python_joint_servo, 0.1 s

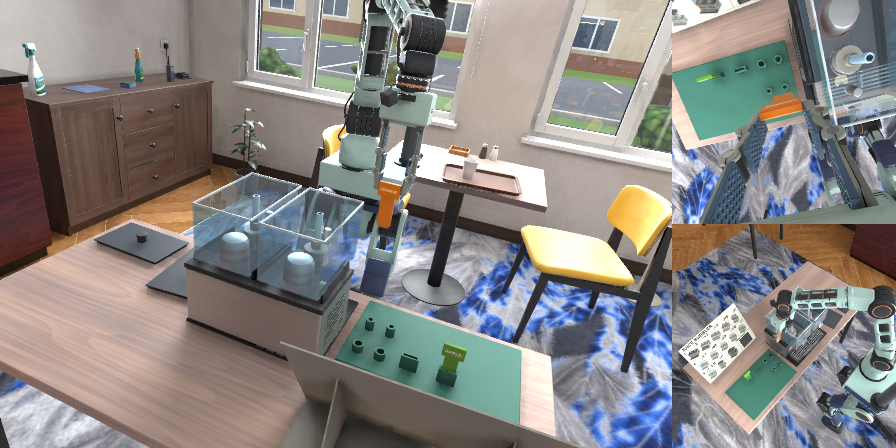R joints -15 16 14 92 -8 67 32, 485 214 389, 11 0 -99, 0 -100 0, 45. Torso joints 349. Base. Camera 1327 389 691, -85 -29 -44, -37 92 11
arm.servo_j([-0.263, 0.285, 0.253, 1.599, -0.132, 1.176, 0.552])
arm.gripper.move(0.045)
torso.move(0.349)
base.move(0.000, 0.000, 0.000)

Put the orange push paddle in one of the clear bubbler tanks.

arm.servo_j([-0.215, 0.191, 0.242, 1.615, -0.098, 1.254, 0.482])
arm.gripper.move(0.035)
